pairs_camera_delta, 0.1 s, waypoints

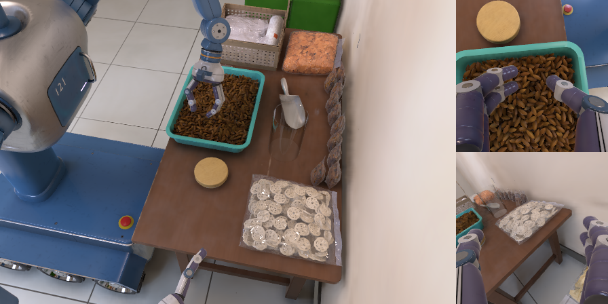R -13 272 757, 73 -37 57, 59 77 -25, 126, tips 0 -75 146, 12 74 147, -12 74 147. L -77 -128 1118, -18 89 41, -93 -29 21, 37, tips 0 28 145, 12 -26 147, -12 -26 147. Camera 1344, 0 -60 -80

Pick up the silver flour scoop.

R: position x=+1 y=+1 z=+0 rotation rx=-0.1 ry=+0.0 rz=+0.1 | L: position x=+3 y=+0 z=+0 rotation rx=-0.4 ry=+0.2 rz=-0.1 grip=-1 thumb thumb_x=+0 thumb_y=+1 thumb_z=-1 index index_x=+0 index_y=+0 index_z=+0 middle middle_x=+0 middle_y=+0 middle_z=+0
